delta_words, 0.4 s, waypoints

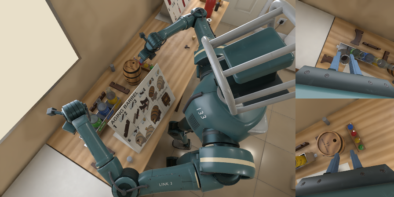R -44 760 684, -30 92 26, 67 1 74, 34. L -336 695 252, -35 93 12, 34 1 94, 27. Base. Camera 1766, -2 88 48, 100 3 0

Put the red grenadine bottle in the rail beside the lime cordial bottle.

R right 60 down 84 away 53 cw 12 tipright 1 L right 1 up 2 tipaway 0 close 27 B500500500
